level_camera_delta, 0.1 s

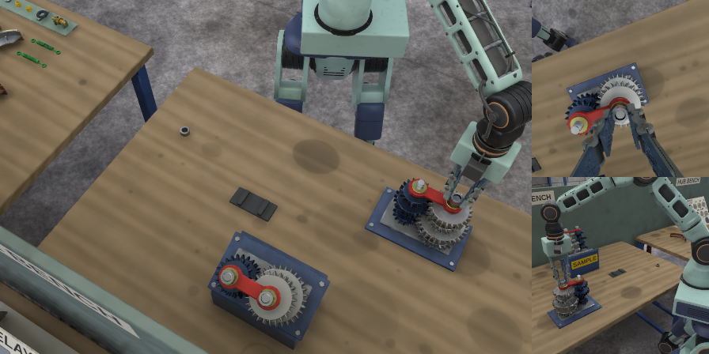R 390 937 535, 0 100 0, 82 0 -58, 23. Base. Camera 1131, 0 85 52, 100 0 0

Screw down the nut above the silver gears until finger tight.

R500500500501554500491 B500500500
